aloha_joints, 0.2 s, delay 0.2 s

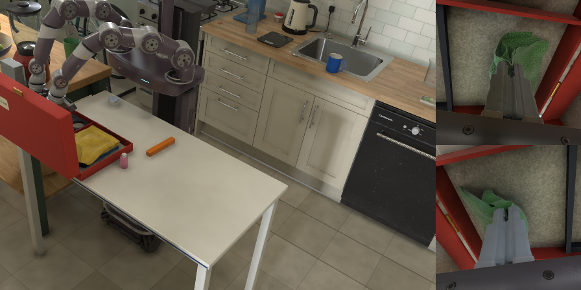R joints 8 45 22 87 32 18 -126, 523 -216 884, 19 14 -97, -98 3 -19, 4. L joints -35 62 8 69 0 26 -55, 524 -130 886, 21 -14 -97, 98 3 21, 5. Torso joints 768. Base. Camera 1520 1330 2048, -70 -42 -58, -59 80 12
[-0.603, 1.086, 0.140, 1.210, 0.000, 0.447, -0.957, 0.05, 0.134, 0.792, 0.386, 1.517, 0.554, 0.312, -2.202, 0.04, 0.768, 0.000, 0.000, 0.000]

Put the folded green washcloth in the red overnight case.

[-0.606, 1.122, 0.145, 1.194, 0.074, 0.481, -1.017, 0.00, 0.133, 0.835, 0.378, 1.519, 0.489, 0.330, -2.145, 0.00, 0.769, 0.000, 0.000, 0.000]
